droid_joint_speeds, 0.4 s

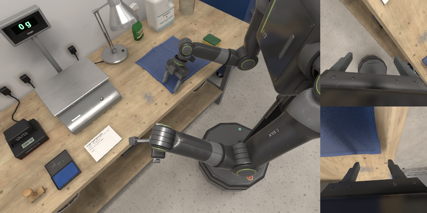R joints 1 -7 108 13 -87 138, 467 -131 953, 36 33 -87, -69 73 -1, 74. L joints 19 10 101 25 -106 10, 521 211 1011, 18 -25 -95, -6 -97 24, 110. Torso joints 906. Camera 444 473 1743, 8 -51 -85, -100 -2 -8

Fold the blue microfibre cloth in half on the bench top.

[-0.03, 0.01, -0.17, 0.06, 0.18, -0.07, 0.67, 0.00, 0.00, 0.00, 0.00, 0.00, 0.00, 0.00, 0.000]
